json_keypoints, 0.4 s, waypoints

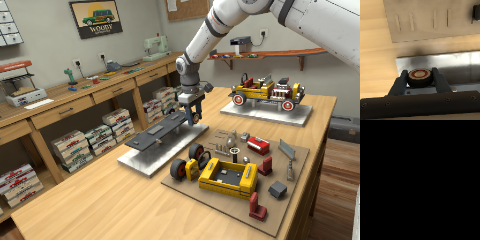R 696 -201 72, 0 0 -100, 0 100 0, 49. Camera 213 403 451, 62 -66 -43, -77 -62 -15
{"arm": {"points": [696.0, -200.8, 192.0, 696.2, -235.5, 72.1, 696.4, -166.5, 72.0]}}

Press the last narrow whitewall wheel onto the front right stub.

{"arm": {"points": [696.3, -200.9, 191.7, 696.2, -243.0, 71.7, 696.5, -159.0, 71.7]}}
